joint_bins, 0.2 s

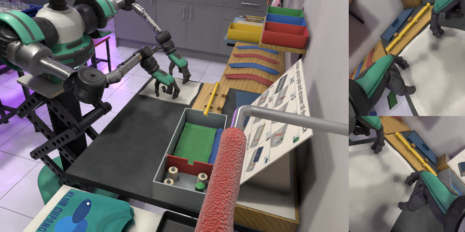R joints 77 -3 -90 92 33 -82 77, 421 200 18, 0 0 -100, 95 32 0, 62, tips 15 8 125, 23 85 125, 6 85 125, -10 40 66, -22 39 60. L joints 77 104 -92 129 56 -36 37, 401 375 17, 0 -1 -100, -100 8 0, 62, tips 15 -8 124, 23 -85 125, 6 -85 125, -10 -40 66, -21 -39 60. Torso joints 224. Base. Camera 909 -796 664, -33 75 -57, 90 43 4

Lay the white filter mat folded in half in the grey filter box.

127 128 127 128 127 129 128 164 128 128 128 128 128 128 128 128 128 128 128 128 128 128 128 127 127 126 127 125 130 131 164 128 128 128 128 128 128 128 128 128 128 128 128 128 128 128 128 128 128 128
